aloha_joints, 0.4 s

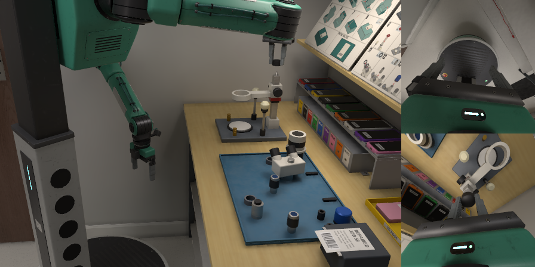R joints 79 33 -81 73 79 -91 -158, 713 -237 1096, 0 -2 -100, -31 95 -2, 32. L joints 38 18 -115 88 32 -60 99, 269 47 652, 0 0 -100, 0 -100 0, 110. Torso joints 811. Base. Camera -518 -1132 1494, 62 66 -43, 74 -68 2
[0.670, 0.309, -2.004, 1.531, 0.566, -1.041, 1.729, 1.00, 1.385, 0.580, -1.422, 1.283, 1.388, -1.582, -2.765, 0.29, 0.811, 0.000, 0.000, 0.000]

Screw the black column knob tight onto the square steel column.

[0.670, 0.310, -2.004, 1.531, 0.566, -1.040, 1.729, 1.00, 1.372, 0.575, -1.449, 1.271, 1.384, -1.542, -2.764, 0.01, 0.811, 0.000, 0.000, 0.000]
